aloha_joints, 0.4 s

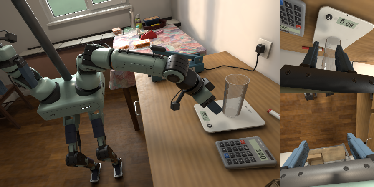R joints -54 23 -7 70 -18 94 45, 294 47 318, 0 0 -100, 0 100 0, 94. L joints 6 50 -77 54 27 52 41, 358 677 114, -3 58 -82, -100 -6 0, 41. Torso joints 232. Camera 774 439 525, -82 -2 -57, 11 98 -18
[0.105, 0.881, -1.341, 0.944, 0.478, 0.909, 0.710, 0.44, -0.938, 0.405, -0.129, 1.228, -0.317, 1.644, 0.783, 1.00, 0.232]

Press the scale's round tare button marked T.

[0.199, 0.978, -1.268, 0.858, 0.525, 0.963, 0.813, 0.00, -0.938, 0.404, -0.129, 1.228, -0.316, 1.644, 0.783, 1.00, 0.232]
